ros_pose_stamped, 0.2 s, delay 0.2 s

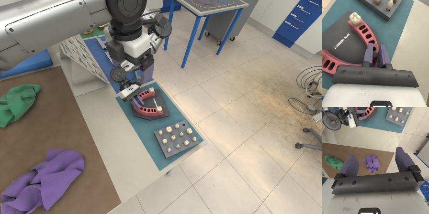R 519 39 400, 2 11 -99, 100 8 3, 94. L 456 131 69, 80 4 -60, 5 -100 0, 15. Base. Camera 761 -172 676, -29 50 -82, 75 65 13
right_pose: {position: {x: 0.5190, y: 0.0393, z: 0.3998}, orientation: {x: -0.677, y: -0.734, z: -0.047, w: 0.028}}
right_gripper: {position: 0.0940}
left_pose: {position: {x: 0.4560, y: 0.1311, z: 0.0687}, orientation: {x: -0.894, y: -0.022, z: -0.447, w: 0.010}}
left_gripper: {position: 0.0154}
base: {forward: 0.0000, left: 0.0000, turn_left: 0.000}

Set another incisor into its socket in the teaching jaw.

right_pose: {position: {x: 0.5189, y: 0.0393, z: 0.3997}, orientation: {x: -0.677, y: -0.734, z: -0.047, w: 0.028}}
left_pose: {position: {x: 0.4560, y: 0.1311, z: 0.0777}, orientation: {x: -0.894, y: -0.022, z: -0.447, w: 0.010}}
left_gripper: {position: 0.0250}
